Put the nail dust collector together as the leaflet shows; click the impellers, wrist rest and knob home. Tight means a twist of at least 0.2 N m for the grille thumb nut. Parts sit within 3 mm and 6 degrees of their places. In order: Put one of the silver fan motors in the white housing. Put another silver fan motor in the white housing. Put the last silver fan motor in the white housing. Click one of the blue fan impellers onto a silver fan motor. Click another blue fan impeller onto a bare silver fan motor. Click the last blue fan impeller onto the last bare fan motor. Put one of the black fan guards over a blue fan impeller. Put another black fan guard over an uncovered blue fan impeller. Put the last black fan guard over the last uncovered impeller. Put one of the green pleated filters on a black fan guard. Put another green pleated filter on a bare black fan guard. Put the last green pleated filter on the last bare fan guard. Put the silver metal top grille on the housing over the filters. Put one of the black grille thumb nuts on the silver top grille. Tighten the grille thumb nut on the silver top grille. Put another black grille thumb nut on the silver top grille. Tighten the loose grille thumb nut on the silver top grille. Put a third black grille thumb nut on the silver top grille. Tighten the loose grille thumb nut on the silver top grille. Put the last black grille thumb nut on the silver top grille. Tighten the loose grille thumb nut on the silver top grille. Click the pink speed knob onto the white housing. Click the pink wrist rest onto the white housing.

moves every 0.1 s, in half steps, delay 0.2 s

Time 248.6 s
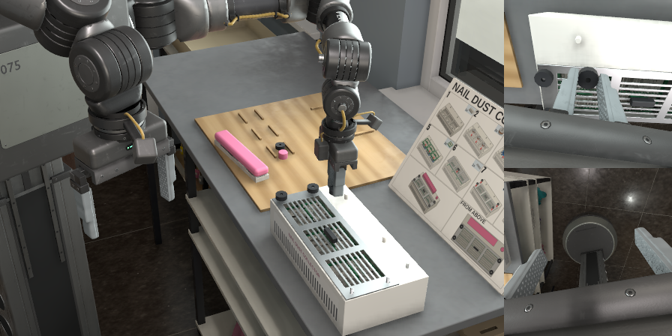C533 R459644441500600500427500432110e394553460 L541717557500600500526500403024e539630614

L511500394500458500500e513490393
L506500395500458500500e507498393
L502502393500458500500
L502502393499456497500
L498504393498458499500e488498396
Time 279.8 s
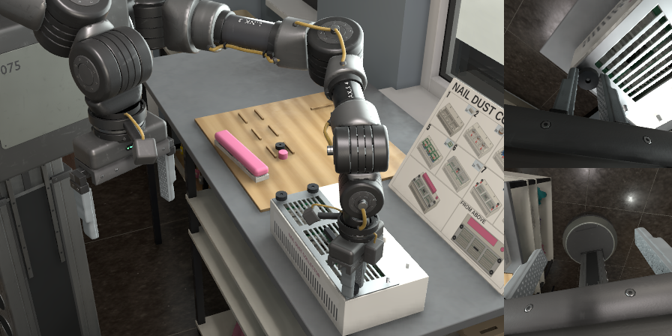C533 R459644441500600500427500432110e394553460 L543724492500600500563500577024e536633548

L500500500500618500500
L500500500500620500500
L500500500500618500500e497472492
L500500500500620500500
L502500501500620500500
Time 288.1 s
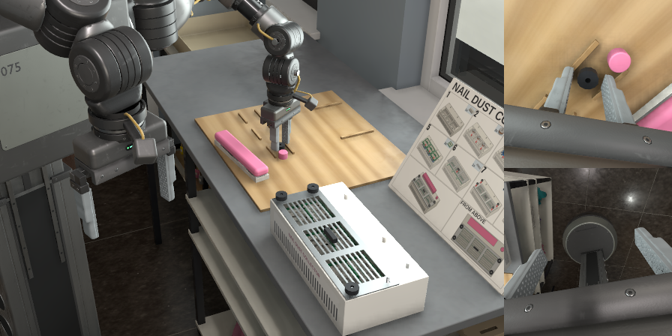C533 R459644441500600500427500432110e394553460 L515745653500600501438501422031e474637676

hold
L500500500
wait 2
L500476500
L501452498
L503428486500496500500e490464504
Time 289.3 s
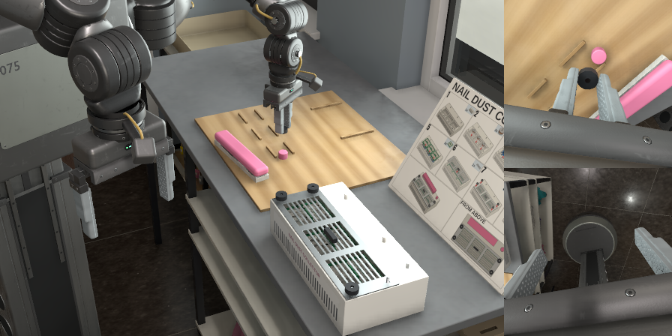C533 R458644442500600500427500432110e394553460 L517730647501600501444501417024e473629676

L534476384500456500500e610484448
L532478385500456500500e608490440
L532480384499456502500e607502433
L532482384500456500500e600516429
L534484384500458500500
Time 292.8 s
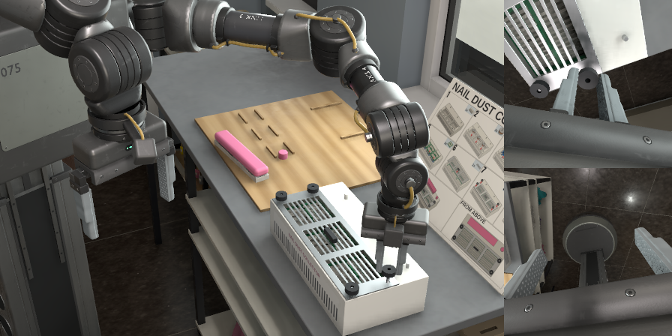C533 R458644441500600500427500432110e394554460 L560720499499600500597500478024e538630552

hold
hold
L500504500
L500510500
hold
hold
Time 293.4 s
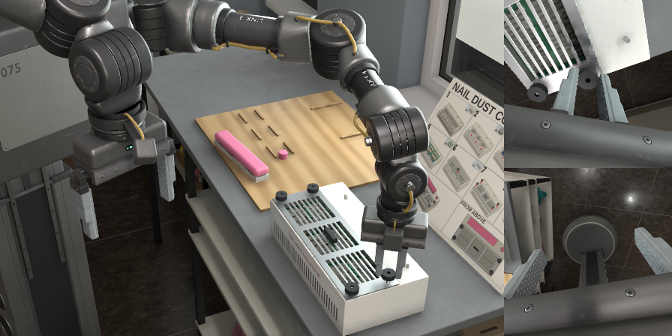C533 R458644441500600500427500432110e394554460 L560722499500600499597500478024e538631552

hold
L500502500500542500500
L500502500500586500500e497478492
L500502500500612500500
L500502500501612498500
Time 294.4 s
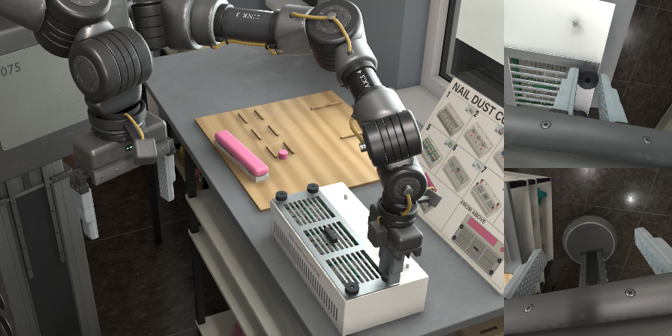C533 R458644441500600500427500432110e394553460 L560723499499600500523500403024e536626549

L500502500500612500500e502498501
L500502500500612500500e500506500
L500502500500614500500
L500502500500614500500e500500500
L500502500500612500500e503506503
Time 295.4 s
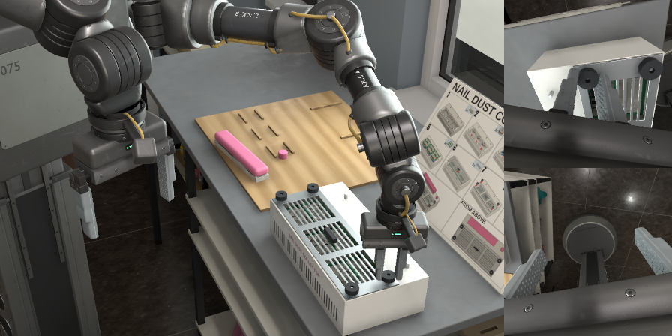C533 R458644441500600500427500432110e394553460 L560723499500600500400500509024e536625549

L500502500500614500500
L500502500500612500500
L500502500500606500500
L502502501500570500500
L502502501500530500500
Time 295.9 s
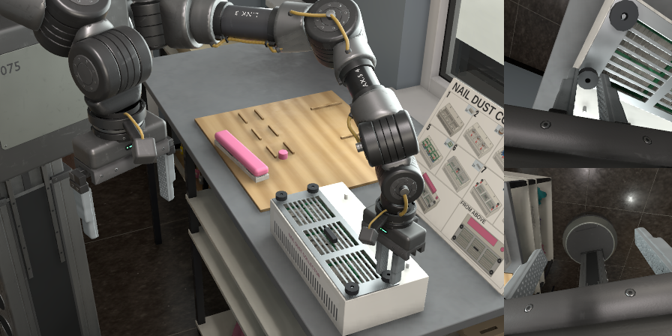C533 R458644441500600500427500432110e394553460 L560723499500600500442500581024e536624549

hold
hold
L500500500500500500500
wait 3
L500502500500496500510
L502502501500488500500
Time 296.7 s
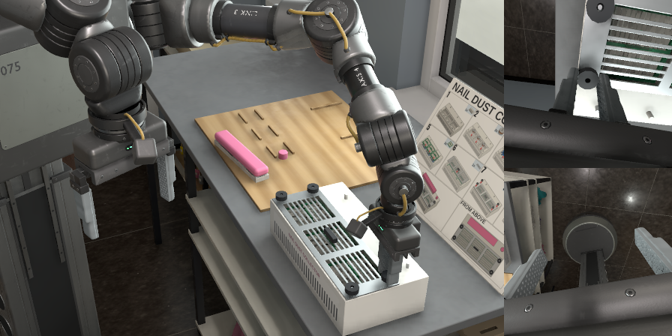C533 R459644441500600500427500432110e394553460 L560723499500600500470500595024e536622548

L503502499500454500500
L503502499500418500500
L501502498500392500500
L499502502500386500500
L500500500500384500500
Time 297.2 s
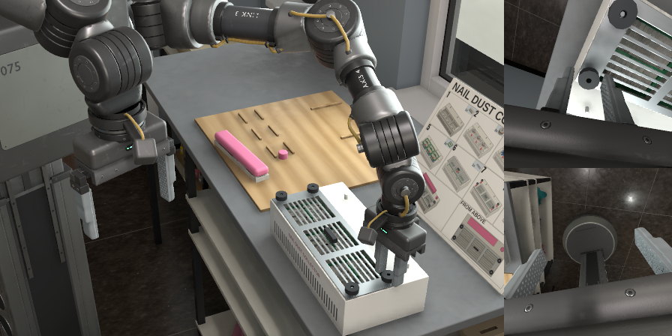C533 R459644441500600500427500432110e394553460 L560723499500600500437500578034e536624549

L500500500500384500500
L500500500500384500500
L499500502500384500500
L500500500500384500500e501512503
L500500500501384498500
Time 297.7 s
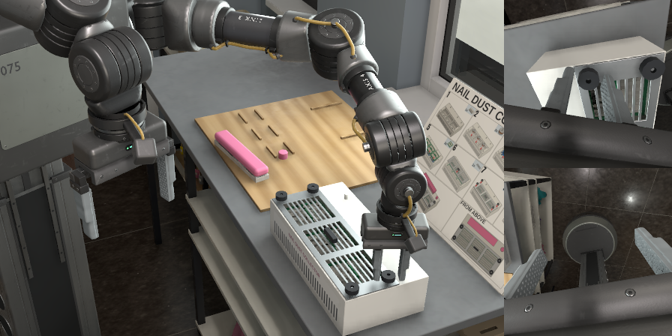C533 R459644441500600500427500432110e394553460 L560723499500600500400500501034e537630550

L500500500501384498500e499498497
L499500502500384500500
L498500499500384500500e499496497
L499502502500384500500e500498500
L498500499500384500500
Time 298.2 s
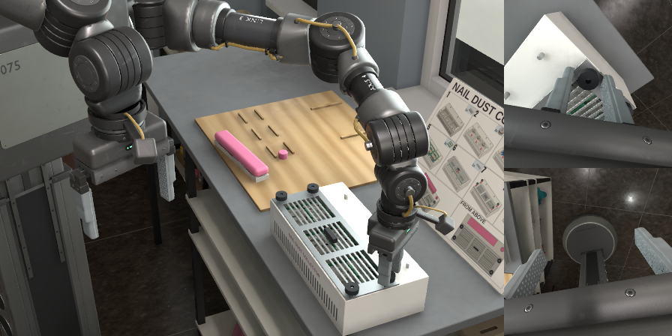C533 R458644441500600500427500432110e394553460 L560723499500600500451500413034e537632551

L499500502500384500500e502500501
L499502502500382500500
L500498500500384500500e499496502
L500500500500384500500e500500500
L498500499500384500500e501496498
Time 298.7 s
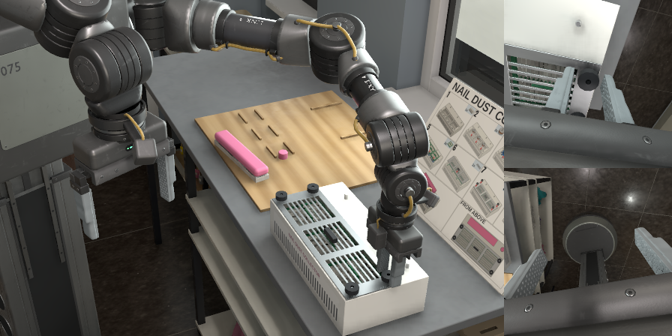C533 R459644441500600500427500432110e394553460 L560724499500600500537500407034e537633551

L498500499500384500500e500498500
L500500500500386500500e499502502
L500500500500384500500e499502502
L500500500500382500500e499504502
L500500500500384500500e501496498
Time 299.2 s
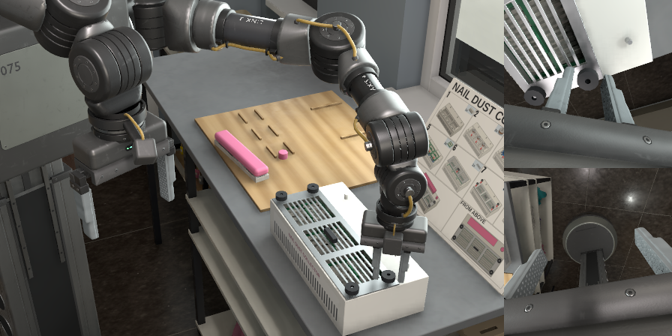C533 R459644441500600500427500432110e394553460 L560724499500600500599500488034e537632551

L500500500500384500500
L500500500500384500500e500500500
L500500500500390500500
L500500500500426500500
hold
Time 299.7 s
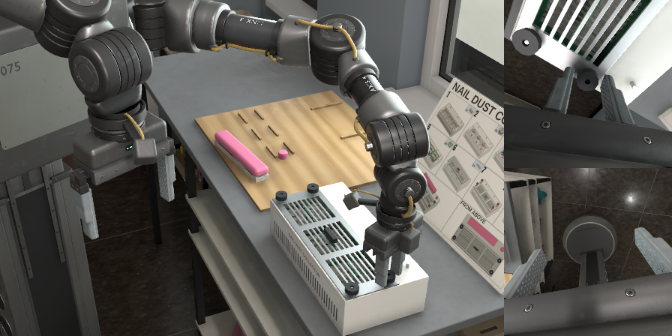C533 R458644441500600500427500432110e394553460 L560724499500600500572500569034e537633551

hold
hold
L500498500500502500479
L500498500500512500500
L500500500500546500500
L500500500500584500500e497482497
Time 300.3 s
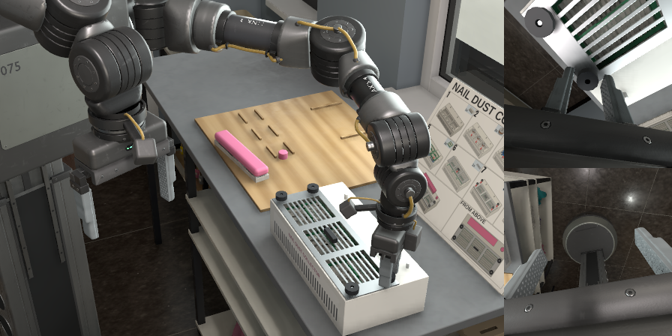C533 R459644441500600500427500432110e394553460 L560724499500600500547500588032e537634551

L500500500500608500500
L500500500500616500500
L499500502500618500500e498474495
L499500502500618500500
L499500502500618500500
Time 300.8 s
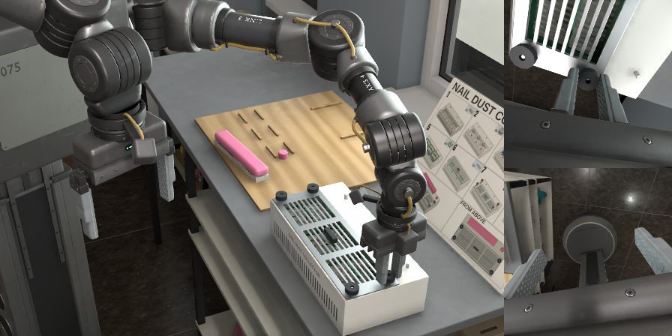C533 R458644441500600500427500432110e394553460 L560724499500600500591500541024e537631550

L499500502500618500500
L499500502500618500500e500496500
L501500503500618500500
L501500503502618501500e501506498
L502500501502618501500
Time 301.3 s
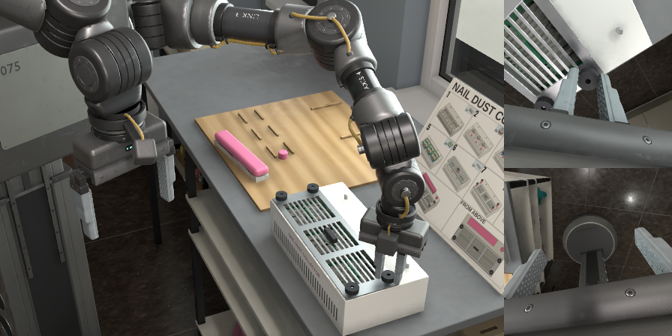C533 R458644441500600500427500432110e394553460 L560724499500600500584500446024e536626549

L502500501500618500500e500506500
L502500501500618500500
L502500501500618500500e500504500
L502500501500620500500e502504501
L502500501500618500500
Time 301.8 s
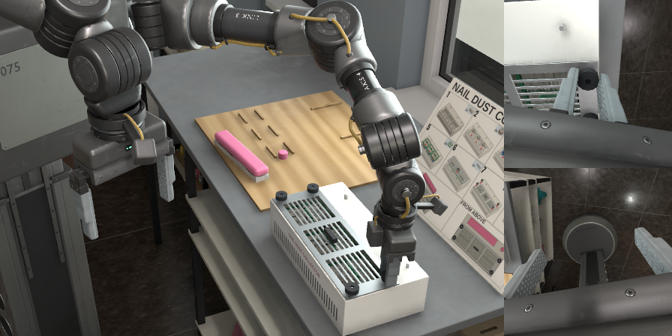C533 R458644441500600500427500432110e394553460 L560724499499600500501500400024e536626549

L502500501500618500500e502500501
L502500501500618500500
L502500501498618499500e500502504
L502500501498620499500e502500505
L500500500500618500500
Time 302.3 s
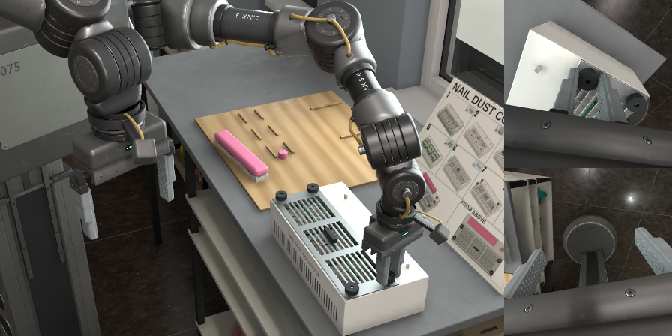C533 R458644441500600500427500432110e394553460 L560724499500600501417500444024e536626549

L500500500500620500500e500500500
L500500500500620500500e501506503
L500500500500618500500
L500500500500618500500
L500500500500618500500
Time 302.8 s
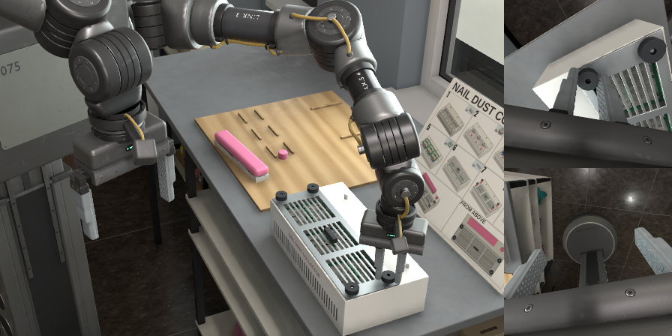C533 R458644441500600500427500432110e394553460 L560724499500600500405500531024e536626549

L500500500500610500500
L500500500500574500500
L500500500500532500500
hold
hold
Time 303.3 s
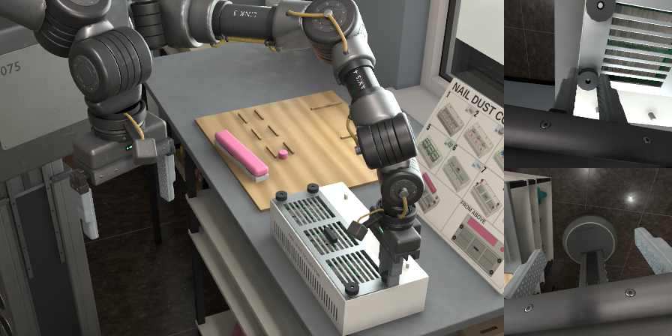C533 R458644441500600500427500432110e394553460 L560724499500600500474500597024e535622547

L500500500500498500510
L500500500500490500500
L500500500500454500500
L500500500500416500500
L500500500500390500500
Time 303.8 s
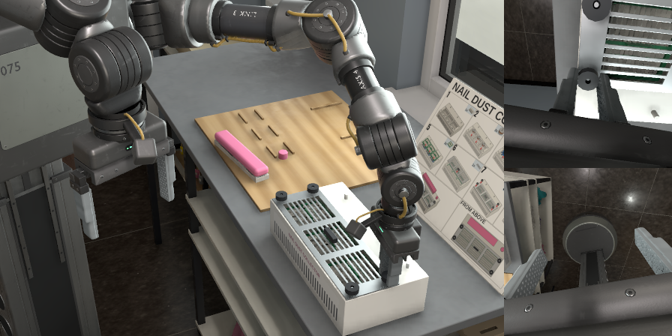C533 R458644441500600500427500432110e394553460 L560724499500600500473500596031e535622547

L499500502500384500500
L499500502500382500500
L500500500501382498500
L500500500501380498500
L500500500500382500500
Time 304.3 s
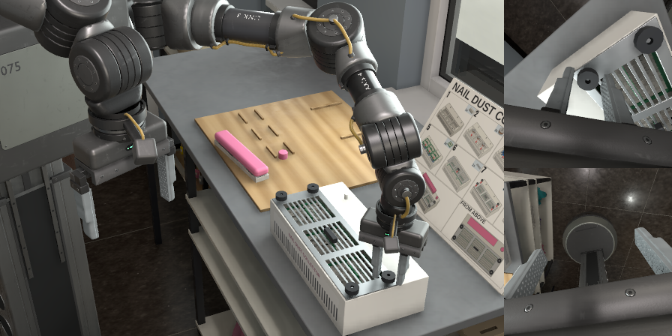C533 R459644441500600500427500432110e394553460 L560724499500600500407500536034e537627550

L500500500500380500500
L500500500500382500500e499514502
L498500499500382500500e500506500
L500500500500382500500e501500498
L498500499500382500500e500502500
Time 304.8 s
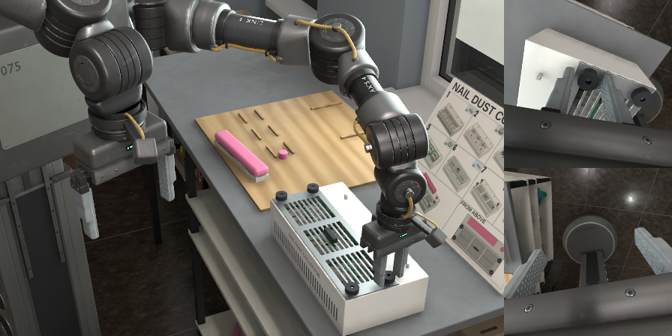C533 R459644441500600500427500432110e394553460 L560724499500600500420500441034e537633551

L500498500500382500500e499500502
L500500500500382500500e501496498
L500500500500382500500
L498500499500382500500e503498497
L499500502500380500500
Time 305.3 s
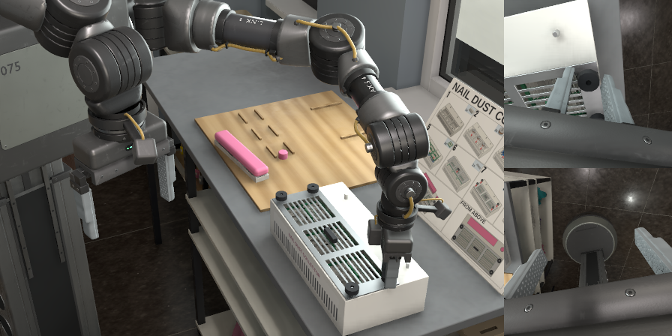C533 R459644441500600500427500432110e394553460 L560724499500600500505500400034e537633551

L500498500500382500500e500496500
Re500500504 L499500502500382500500e501498498
L501500498500382500500
L498500499500380500500e502502501
L500498500500380500500
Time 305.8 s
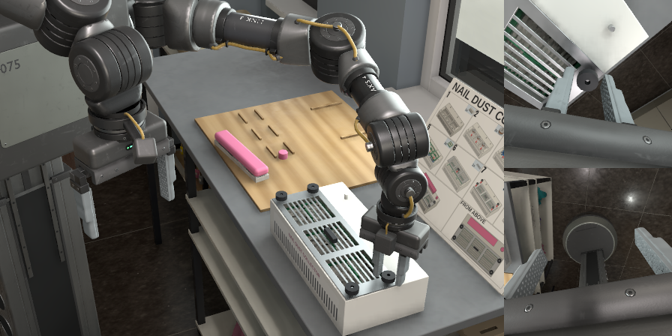C533 R459644441500600500427500432110e394552460 L560724499500600500587500450034e537633551

L500498500500382500500e500496500
L499502502499382502500e502498501
L500498500500382500500e501494498
L500500500500380500500e500500500
L500500500500388500500e499502502
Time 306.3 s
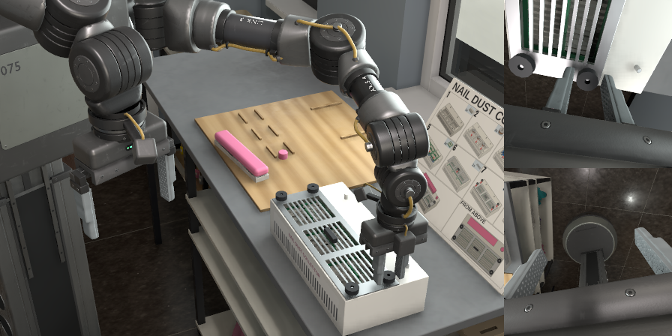C533 R459644441500600500427500432110e394553460 L560724499500600499589500546034e537633551

L500500500500426500500
L499500502500468500500
hold
hold
hold
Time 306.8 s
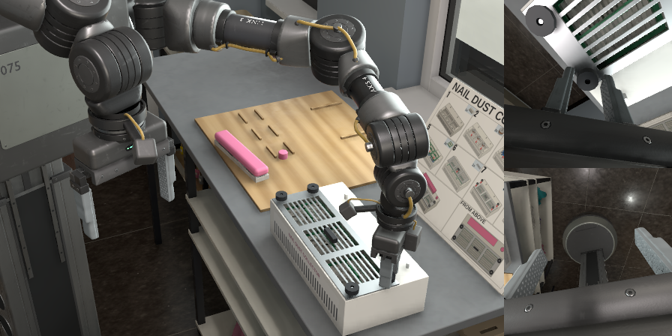C533 R459644441500600500427500432110e394553460 L560724499500600500544500590034e537634551

L498500499500502500479
L500500500500510500500
L500500500500546500500
L500500500500584500500
L500500500500610500500e499478493
L500500500500616500500
L500500500500618500500
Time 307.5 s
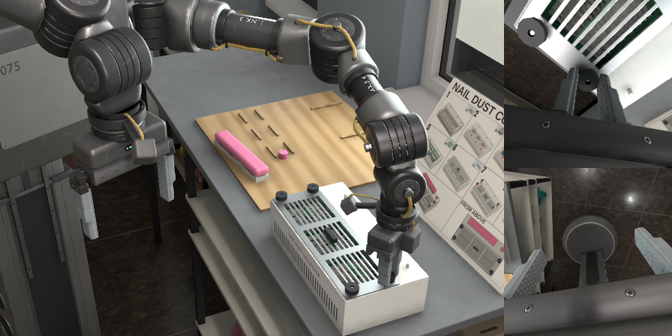C533 R458644441500600500427500432110e394553460 L560724499500600500560500580024e537633551

L500500500500618500500e494472489
L500500500500618500500e497480492
L500500500500618500500
L500500500500618500500e499498497
L500500500500618500500e502504501
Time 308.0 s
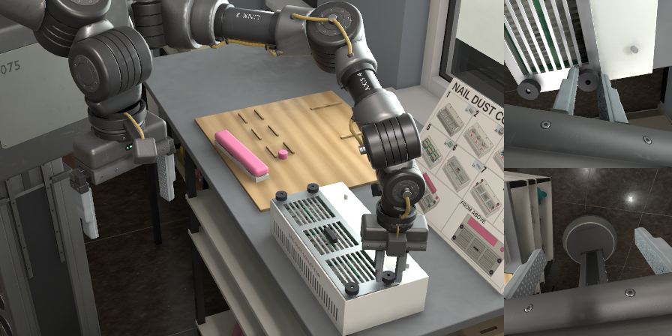C533 R458644441500600500427500432110e394553460 L560724499500600500599500485024e536627549

L500500500500618500500
L500500500500618500500e499500497
L500500500500620500500e500506500
L500500500500618500500
L500500500500620500500e502502501
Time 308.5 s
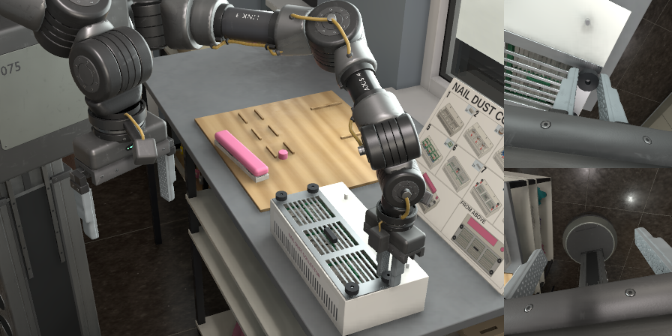C533 R459644441500600500427500432110e394553460 L560724499499600500542500409024e536626549

L500500500500618500500e501498498
L500500500500618500500e502500501
L500500500500618500500e502500501
L500500500500618500500e502500501
L500500500500618500500e502498501
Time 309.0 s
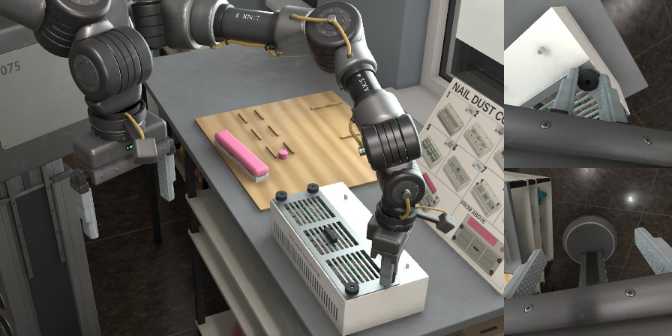C533 R459644441500600500427500432110e394553460 L560725499500600500447500415024e536627549

L500500500500618500500e502498501
L500500500500618500500e505502504
L500500500500618500500
L500500500500618500500e500498500
L502500501500618500500e503504503
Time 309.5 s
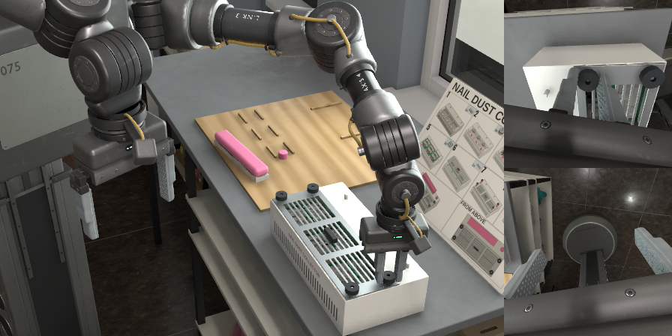C533 R458644441500600500427500432110e394553460 L560725499500600500400500498024e536627549

L502500501500620500500
L502500501500620500500
L500500500500610500500
L502500501500574500500
L502500501500534500500
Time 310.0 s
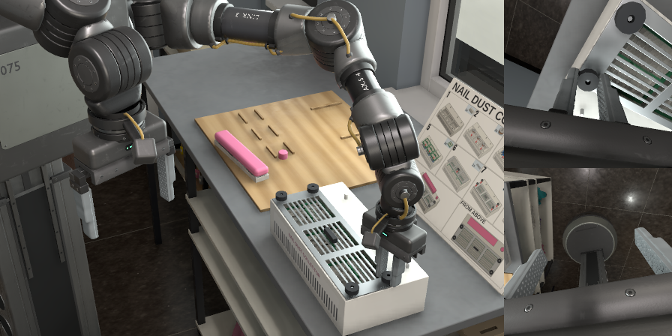C533 R458644441500600500427500432110e394553460 L560725499500600500445500583024e536625548

hold
hold
L502500501500496500510
L502500501500488500500
L500500500500454500500
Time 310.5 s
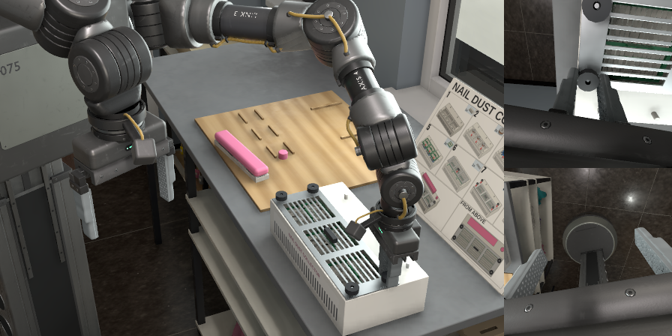C533 R458644441500600500427500432110e394553460 L560725499500600500475500597024e536623548

L498500499500416500500
L499500502500390500500
L500498500500382500500
L500500500500380500500
L500500500500382500500
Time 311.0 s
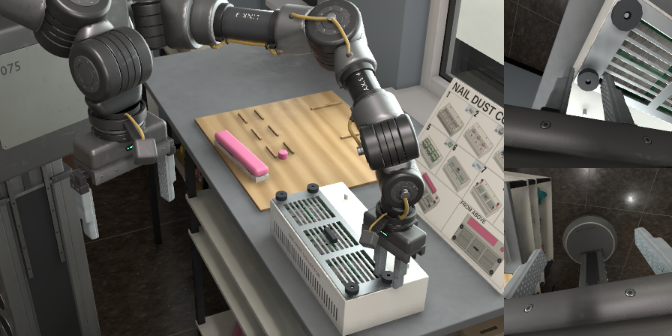C533 R459644441500600500427500432110e394553460 L560725499500600500434500575034e536626549

L499500502500382500500
L500498500500382500500
L498500499500380500500e498514504
L498500499500382500500
L500500500500382500500e501498498
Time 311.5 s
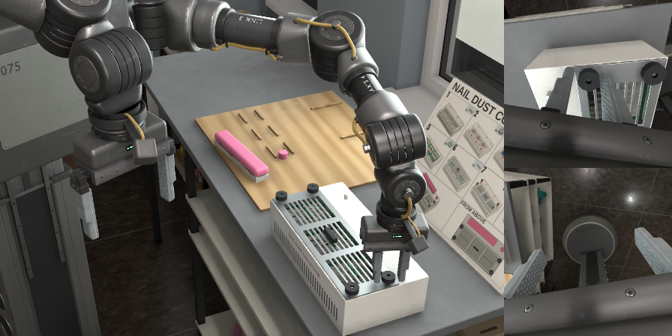C533 R459644441500600500427500432110e394553460 L560724499500600500401500484034e537632551

L500500500500382500500
L500498500500380500500e501498498
L499500502502382501500e497500497
L500498500500380500500e501496498
L498500499500382500500e501496498
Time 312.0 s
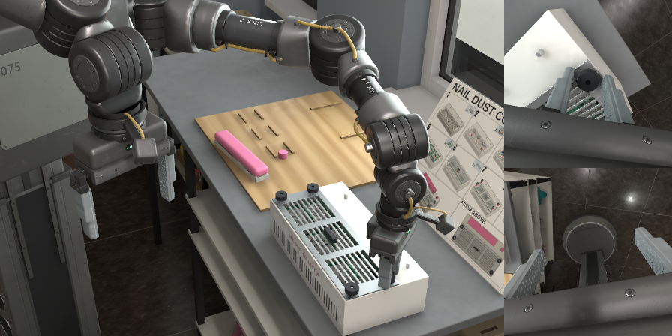C533 R459644441500600500427500432110e394553460 L560724499500600500451500413034e537634551

L498500499500380500500
L500498500500382500500e499500502
L500500500500380500500e499498502
L500498500500382500500
L500500500500382500500e500498500
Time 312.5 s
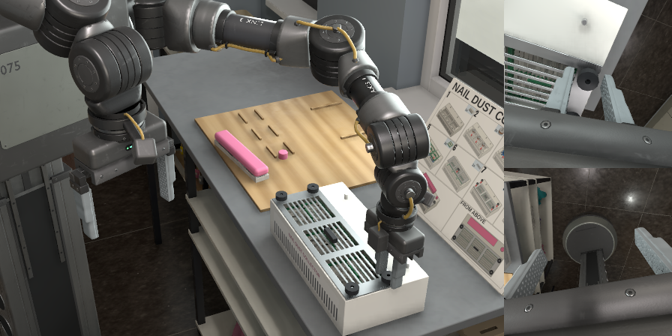C533 R458644441500600500427500432110e394553460 L560724499500600500555500417034e537634551

L499500502500380500500
L500498500500380500500e500496500
L499500502500380500500e502498501
L500498500500382500500
L498500499499382502500e503502499
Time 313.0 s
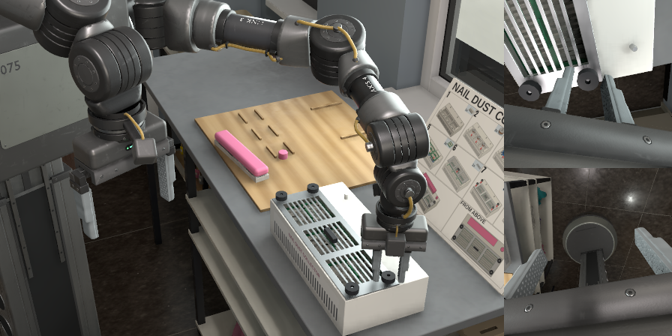C533 R458644441500600500427500432110e394553460 L560724499500600500600500502034e537634551

L498500499499382502500
L500498500500390500500e499502502
L499500502500426500500
hold
L500500500500494500500
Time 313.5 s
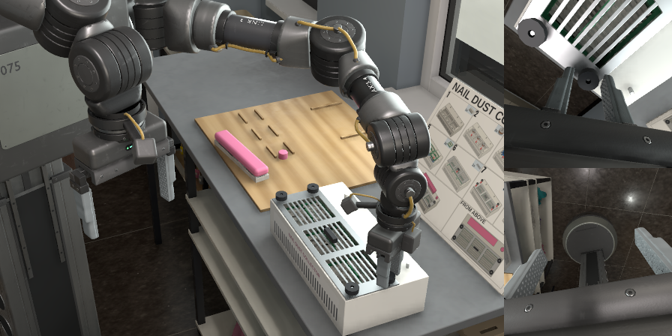C533 R459644441500600500427500432110e394553460 L560724499500600499554501584034e537634552

L500500500
hold
L500500500500502500479
L500500500500504500500
L500500500500528500500
L498500499500566500500
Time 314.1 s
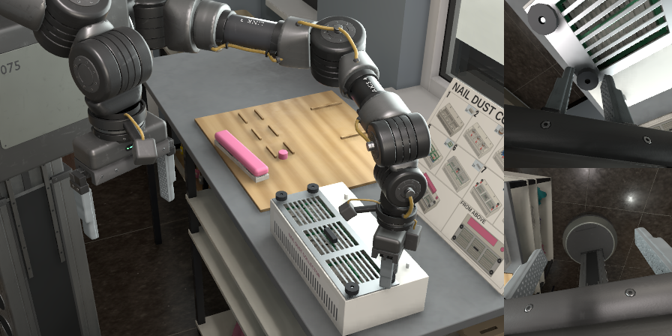C533 R459644441500600500427500432110e394553460 L560724499500600500541500591034e537634552

L499500502500598500500
L499500502500614500500
L499500502500618500500e496476494
L499500502500618500500
L499500502500618500500
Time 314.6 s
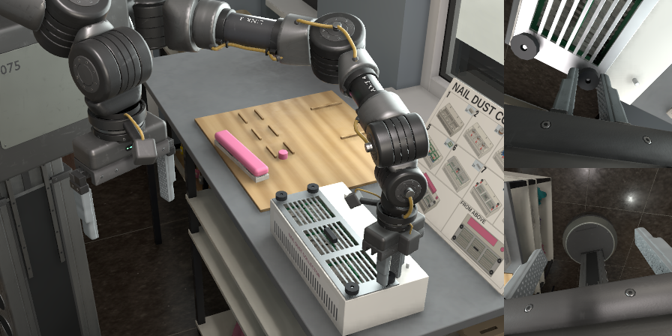C533 R459644441500600500427500432110e394553460 L560724499500600499578501563025e537632551

L499500502500618500500
L499500502501618498500
L501500503501616498500e499494497
L501500503501616498500
L501500503500616500500e502502501
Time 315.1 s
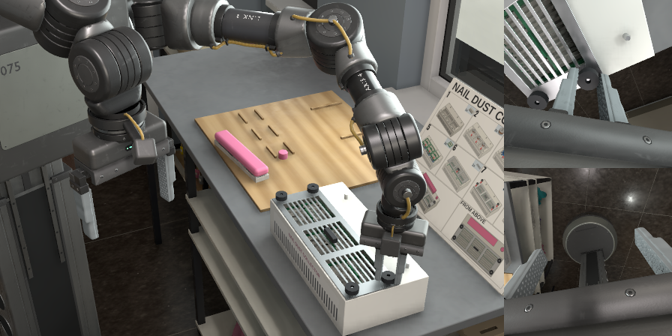C533 R458644441500600500427500432110e394553460 L560724499499600500591501459025e536627549

L501500503500620500500e502502501
L502500501500618500500
L502500501500618500500e501498498
L502500501500618500500e502504501
L502500501500618500500
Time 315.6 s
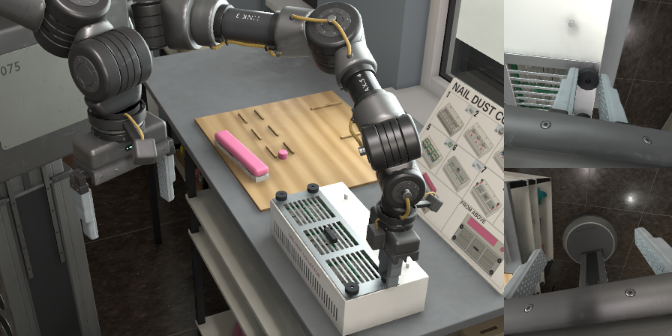C533 R458644441500600500427500432110e394553460 L560724499499600500526501403025e536627549

L502500501500618500500e502498501
L502500501498620499500e502500505
L502500501498620499500
L502500501500620500500e500498500
L502500501500618500500e503502503
